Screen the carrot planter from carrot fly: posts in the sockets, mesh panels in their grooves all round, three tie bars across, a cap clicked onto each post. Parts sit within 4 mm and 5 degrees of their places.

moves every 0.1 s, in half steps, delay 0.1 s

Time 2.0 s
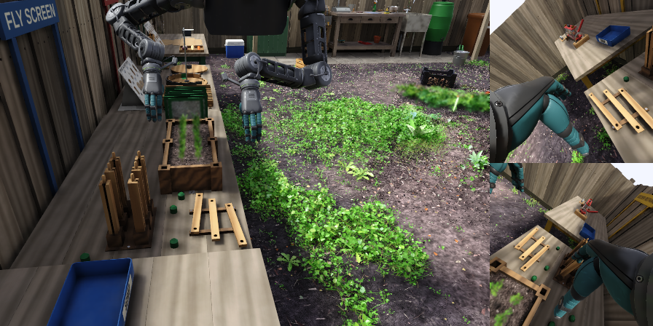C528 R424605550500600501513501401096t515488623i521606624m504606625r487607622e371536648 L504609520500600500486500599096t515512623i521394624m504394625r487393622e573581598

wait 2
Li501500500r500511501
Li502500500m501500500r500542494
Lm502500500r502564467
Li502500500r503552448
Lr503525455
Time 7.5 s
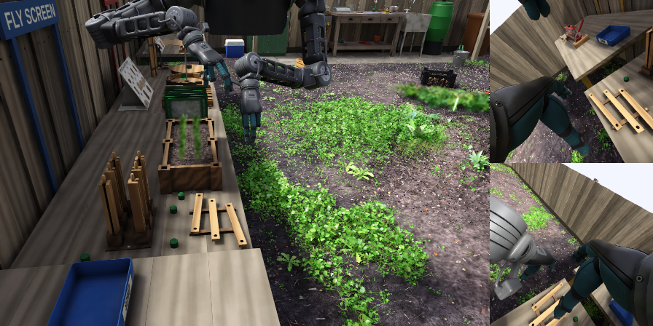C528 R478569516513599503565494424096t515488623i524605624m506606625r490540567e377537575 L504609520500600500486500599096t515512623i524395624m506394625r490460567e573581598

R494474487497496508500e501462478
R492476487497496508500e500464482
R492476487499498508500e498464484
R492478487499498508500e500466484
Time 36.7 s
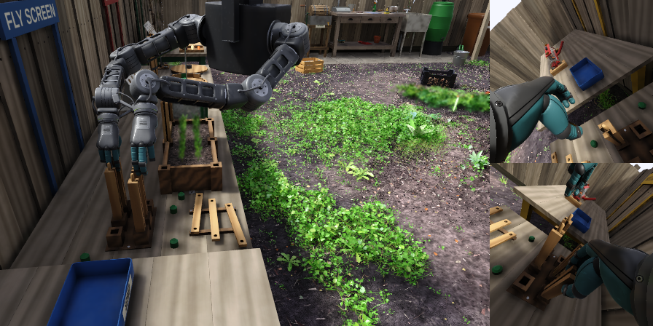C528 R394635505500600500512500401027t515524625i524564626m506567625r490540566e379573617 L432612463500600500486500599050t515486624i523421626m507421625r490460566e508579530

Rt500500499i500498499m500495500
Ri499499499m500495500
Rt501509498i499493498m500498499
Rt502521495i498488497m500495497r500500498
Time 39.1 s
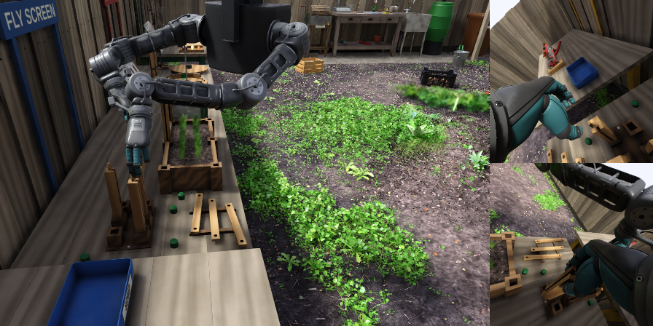C528 R409609526500600500580500440022t515525625i525562626m506563625r490543555e372566625 L424616468500600500487500599050t515486624i523421626m507421625r490460566e503578533

R527488533500460500500 L471514518501500502500e483482502
R527488533500460500500 L485508510e494490501
R526490536500460500500
R526490536502460499500
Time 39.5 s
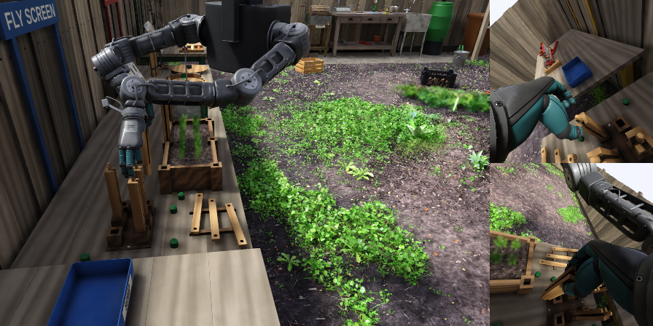C528 R414606533500600499593500464022t515525625i525562626m506563625r490543555e373566624 L420618470500600500486500599050t515486624i523421626m507421625r490460566e500575534

R526490536502460499500
R526490536503460501500
R525490534501462502500
R524490533500462500500e503494492
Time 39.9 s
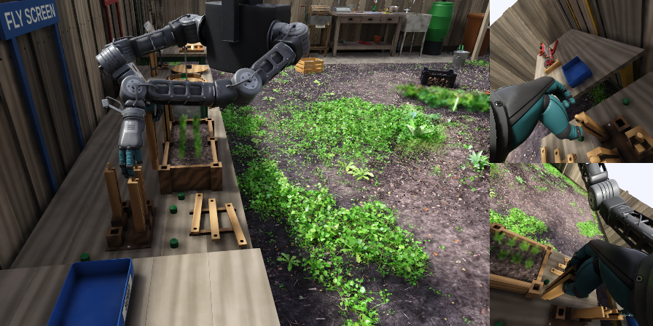C528 R420605540500600500600500491022t515525625i525562626m506563625r490543555e373566623 L421618470500600500486500599050t515486624i523421626m507421625r490460566e501576534

R524490533500464500500e501490493
R518494526502470499500
R512496519502480499500
R506498508500490500500
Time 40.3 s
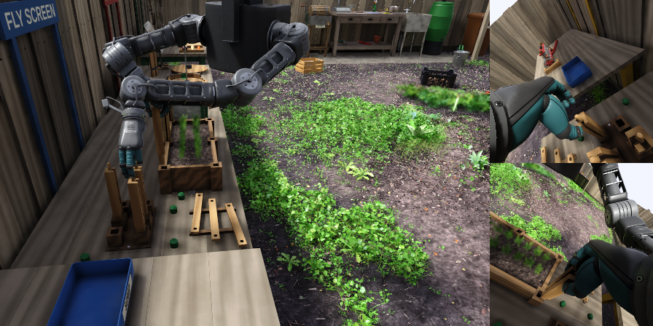C528 R423603545500600500599500512022t515525625i525562626m506563625r490543555e374565622 L421618470500600500486500599050t515486624i523421626m507421625r490460566e501576534

R502498504
hold
hold
hold
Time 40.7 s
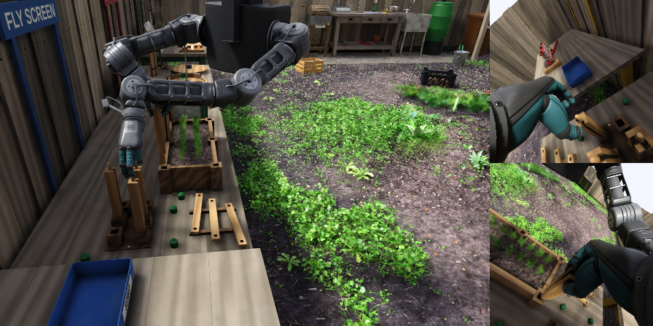C528 R424603546500600500599500513022t515525625i525562626m506563625r490543555e374565622 L421618470500600500486500599050t515486624i523421626m507421625r490460566e501576534

R504510500503506501500 L498518501t500495500i500505500m500505500
R506520499505510502500 L496540500499500498500e496496502
R507528501505512502500 L496562502i500506500e496494500
R503528501504510503500 L500564500t500496500i500506500m500505500e497494499
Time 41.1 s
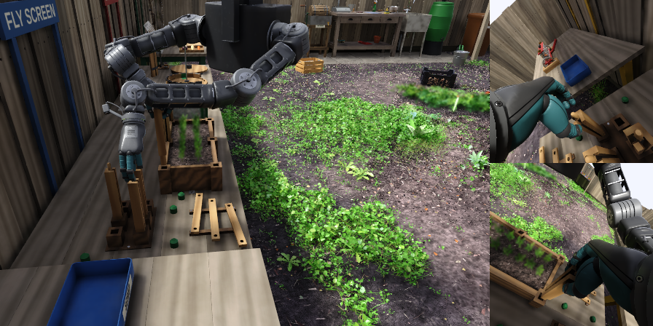C528 R425606546499600502600501508022t515525625i525562626m506563625r490543555e374566622 L420625470501600500487500599041t515481624i523426626m507426625r490460566e500575534

R501526502 L502560499t500496500i500506500e496498502
R500526500 L500546500i500506500m500505500e495498503
R500534500 L497524499t500496500i500506500m500505500
R502542499 Lt500496500i500506500m500505500
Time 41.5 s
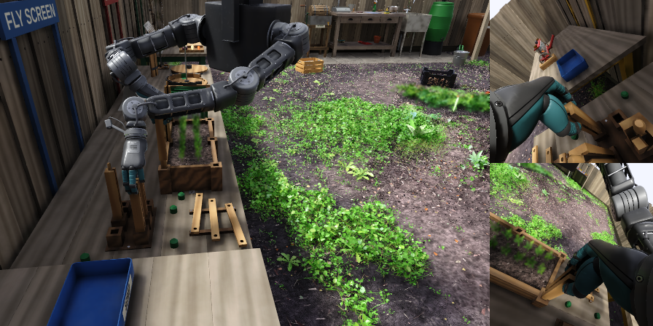C528 R425612546498600503600502506022t515525625i525562626m506563625r490543555e374568623 L420634470500600500486500599030t515478624i523433626m507431625r490460566e499575535

R503544501 L500500500t500496500i500506500m500505500
R500540500 Lt500496500i500506499m500505500
R500524500 Lt500501500i500501499m500505500
R500510500 Lt500493498i500504498m499502499
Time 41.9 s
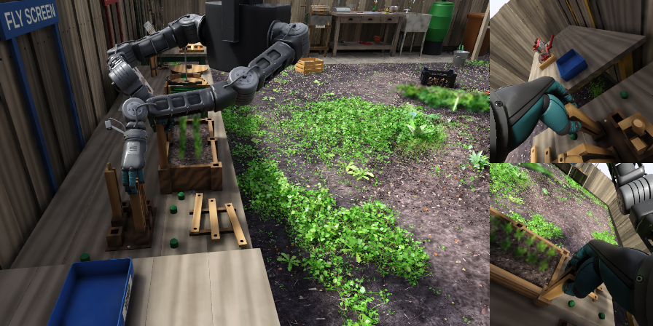C528 R425620546498600503600502506022t515525625i525562626m506563625r490543555e375572623 L420634470500600500486500599025t515477625i524437626m507436625r490460566e499575535

R500500500 Lt501481495i499509497m499505497r500500497
L500496500t503471491i498513496m499509495
L500478500t503471490i498515495m499512495r500500497
L500458500r500500497e510484484
